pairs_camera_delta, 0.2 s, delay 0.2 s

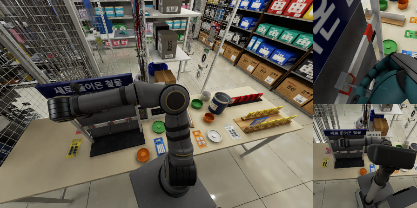R -275 11 525, -55 -4 84, 82 16 54, 0, tips 17 29 91, 16 41 90, 6 38 54. Base. Camera 764, 0 -68 -73

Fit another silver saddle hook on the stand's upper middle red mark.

position x=+0 y=+3 z=+5 rotation rx=-0.2 ry=+0.2 rz=-0.1 thumb thumb_x=-2 thumb_y=+6 thumb_z=-3 index index_x=+1 index_y=-2 index_z=-1 middle middle_x=+0 middle_y=+0 middle_z=+0 | base forward=+0 left=+0 turn_left=+0.0
